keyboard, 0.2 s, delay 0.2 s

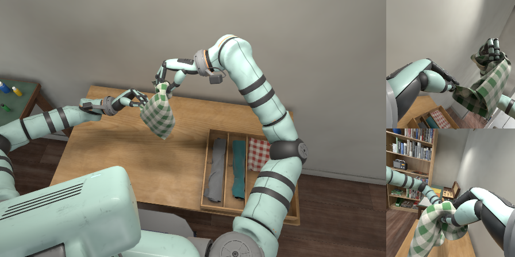R -64 531 394, -50 76 -41, -84 -31 45, 0, tips 13 30 106, 18 42 105, 4 42 106. L -129 660 428, 82 -15 -56, -51 25 -82, 0, tips 10 -42 103, 18 -42 105, 1 -43 106. Base. Camera 985, 3 88 47, 100 -3 0

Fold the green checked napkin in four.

R> d5 f4 w5 e3 L> a8 r8 w6 k2 q6 j1
